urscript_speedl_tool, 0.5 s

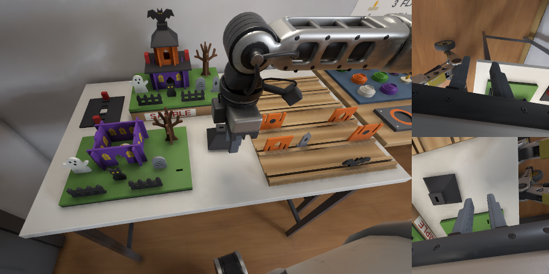R 56 321 255, 0 100 0, 15 0 -99, 24. L -468 268 85, 0 100 0, -4 0 100, 34. Base. Head -17 50. Camera 435, 0 77 64, 100 0 0

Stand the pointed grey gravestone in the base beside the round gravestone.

speedl(in_tool([0.228, -0.035, -0.016, 0.00, 0.00, 0.00]), a=5) # right
rq_move(200) # right
speedl(in_tool([0.000, 0.000, 0.000, 0.00, 0.00, 0.00]), a=5) # left
rq_move(176) # left
set_base([0.000, 0.000, 0.000])
set_head([0.00, 0.00])
